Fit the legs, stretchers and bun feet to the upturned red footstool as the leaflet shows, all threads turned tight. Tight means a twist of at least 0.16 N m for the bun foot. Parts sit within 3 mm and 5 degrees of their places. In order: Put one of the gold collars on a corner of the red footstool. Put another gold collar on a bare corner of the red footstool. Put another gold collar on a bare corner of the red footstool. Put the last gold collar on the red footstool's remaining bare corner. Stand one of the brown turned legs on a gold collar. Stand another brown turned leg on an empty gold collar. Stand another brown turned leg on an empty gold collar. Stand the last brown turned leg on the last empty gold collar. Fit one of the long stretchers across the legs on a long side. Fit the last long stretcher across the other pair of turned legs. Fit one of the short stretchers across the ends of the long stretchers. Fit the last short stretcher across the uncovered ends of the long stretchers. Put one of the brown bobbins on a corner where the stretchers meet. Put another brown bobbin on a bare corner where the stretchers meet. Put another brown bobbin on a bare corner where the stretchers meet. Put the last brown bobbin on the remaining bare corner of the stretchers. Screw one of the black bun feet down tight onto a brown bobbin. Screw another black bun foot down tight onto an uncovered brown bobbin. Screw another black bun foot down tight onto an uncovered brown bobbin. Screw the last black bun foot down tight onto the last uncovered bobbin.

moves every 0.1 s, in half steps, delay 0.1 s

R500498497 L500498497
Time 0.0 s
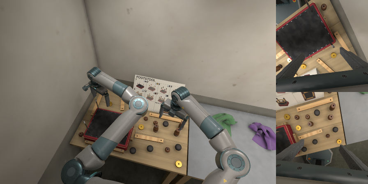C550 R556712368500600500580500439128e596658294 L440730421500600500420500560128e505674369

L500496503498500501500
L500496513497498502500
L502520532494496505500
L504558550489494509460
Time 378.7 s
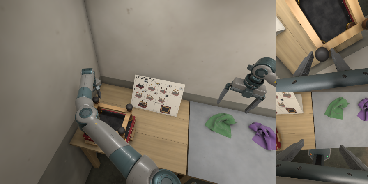C550 R630667367500600500590500457128e685613303 L428733425500600500439500421062e447659341

L508410488
L517394474
L529394454
L534410443500500500540
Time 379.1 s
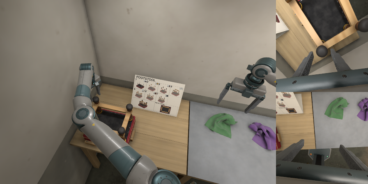C550 R630667367500600500590500457128e685613303 L429721423500600500438500421062e444656338

L532432444500500500540
L523456459500500500540
L515478478499500498530
L508490491
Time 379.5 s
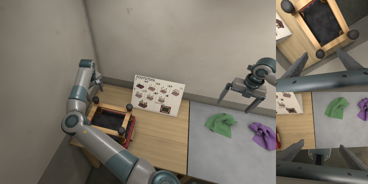C550 R630667367500600500590500457128e685613303 L434708415499600501438500421106e438653329

hold
hold
hold
hold
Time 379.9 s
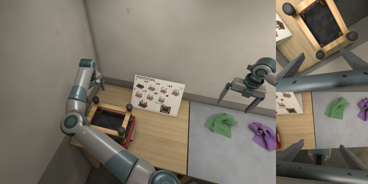C550 R630667368500600500590500457128e685613303 L435707414500600500438500421128e437653329

hold
hold
hold
hold
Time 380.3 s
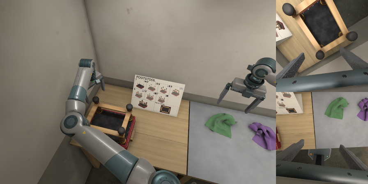C550 R630667367500600500590500457128e685613303 L435707414500600500438500421128e437653329

hold
hold
hold
hold
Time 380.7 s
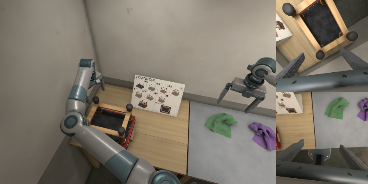C550 R630667367500600500590500457128e685613303 L435707414500600500438500421128e437653329

hold
hold
hold
hold
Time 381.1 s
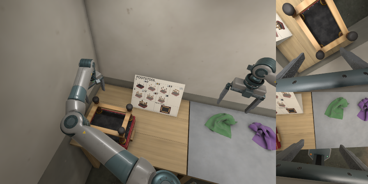C550 R630667367500600500590500457128e685613303 L435707414500600500438500421128e437653329

done
